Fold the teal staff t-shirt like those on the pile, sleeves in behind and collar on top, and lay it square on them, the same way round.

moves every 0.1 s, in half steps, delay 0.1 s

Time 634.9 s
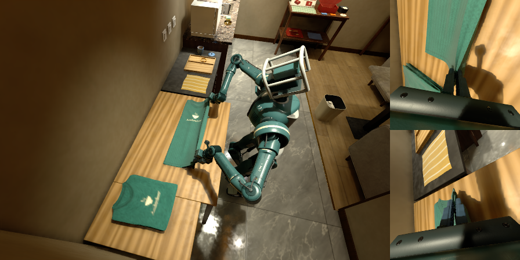C553 R539766534471569566583553482007e584686552 L505767383448585511583553482006e571708312

L500498500e510526501
Le512532504
Le511534506
Le511534506
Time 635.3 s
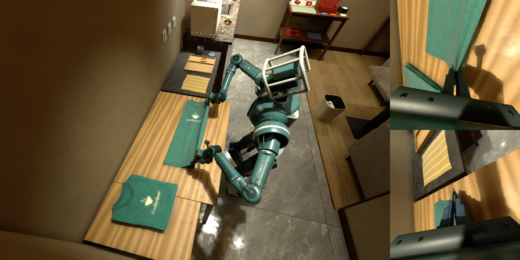C553 R539766534471569566583553482007e584686552 L505767383448585511583553482006e574715313

L498500500498500502500e513538506
Le515544510
Le516550514
L500498502500500500500e520556517
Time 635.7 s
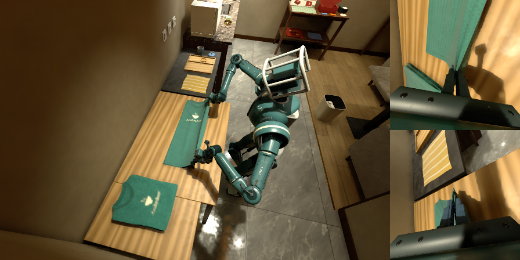C553 R539766534471569566583553482007e584686552 L505767383448585511583553482006e577724315

Le521560523
L498500500e523562527
R502502500 L500502498e522560531
R508506499502502500500 L508504497e524538517
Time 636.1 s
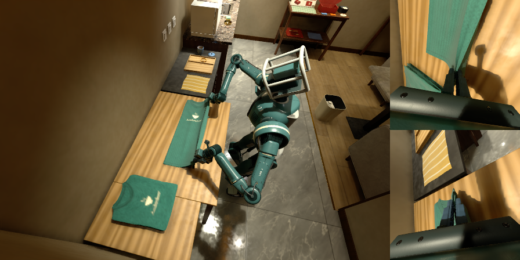C553 R540766534471569566583553482007e584686552 L505767383448585511583553482006e582737321

R517512496502502502500 L519508496500500502500e525510497
R521514493 L523512495e524496487
R523514495500500502500 L523512497502502502500e524494487
R523512495 L523512497
